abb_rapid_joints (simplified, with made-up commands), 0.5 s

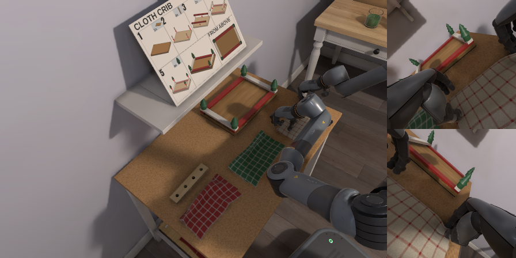R joints 74 76 -110 100 43 -20 66, 614 -308 17, -2 0 -100, 98 21 -2, 0, tips 17 35 123, 24 50 124, 6 48 125, -14 43 57. L joints 57 11 -72 81 22 -87 89, 570 -110 35, -5 2 -100, -99 -16 4, 46, tips 17 -16 123, 26 -78 125, 6 -78 125, -13 -40 67. Torso joints 644. Base. Camera 106 648 1058, 54 -33 -77, -61 -79 -9
T_ROB_R: MoveAbsJ [73.7,75.8,-110.0,99.6,43.4,-19.8,65.6], v10, fine, tool0;
T_ROB_R: g_MoveTo 0.0;
T_ROB_R: Set_thumb [16.6,34.9,123.4];
T_ROB_R: Set_index [23.8,50.4,124.0];
T_ROB_R: Set_middle [5.6,48.3,124.8];
T_ROB_R: Set_ring [-13.5,42.6,56.5];
T_ROB_L: MoveAbsJ [56.9,10.5,-72.2,80.9,22.0,-86.6,88.7], v10, fine, tool0;
T_ROB_L: g_MoveTo 45.5;
T_ROB_L: Set_thumb [16.8,-15.8,123.3];
T_ROB_L: Set_index [26.3,-77.7,124.9];
T_ROB_L: Set_middle [5.6,-77.9,124.6];
T_ROB_L: Set_ring [-13.1,-40.5,66.7];
Set_torso [644.0];
Set_base [0.0,0.0,0.0];

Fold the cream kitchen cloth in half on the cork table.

T_ROB_R: MoveAbsJ [73.4,75.7,-110.0,99.4,43.2,-19.7,65.8], v10, fine, tool0;
T_ROB_R: Set_thumb [17.5,45.2,120.2];
T_ROB_R: Set_index [23.7,46.9,122.6];
T_ROB_R: Set_middle [5.6,43.5,122.6];
T_ROB_R: Set_ring [-13.4,42.5,56.7];
T_ROB_L: MoveAbsJ [56.7,9.9,-72.7,79.6,21.7,-85.8,88.8], v20, fine, tool0;
T_ROB_L: Set_thumb [16.9,-15.8,123.3];
T_ROB_L: Set_index [25.9,-78.2,124.5];
T_ROB_L: Set_middle [5.6,-78.0,124.6];
T_ROB_L: Set_ring [-13.4,-40.4,66.9];
